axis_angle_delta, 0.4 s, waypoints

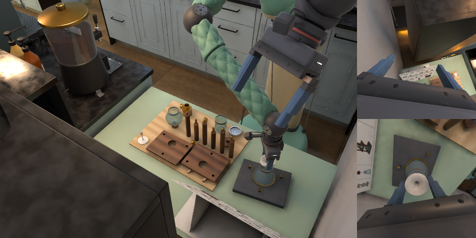R 776 235 146, 0 0 -100, -79 -61 0, 57. L 1131 298 773, 56 -20 -81, -40 -91 -6, 110. Camera 1534 449 1164, -53 -46 -72, -60 80 -7

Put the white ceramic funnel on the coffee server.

right position: 0.1 -0.2 0.0; gripper: 5.1
left position: 0.0 0.1 0.0; rotation: 0.97 0.13 -0.19 0.1
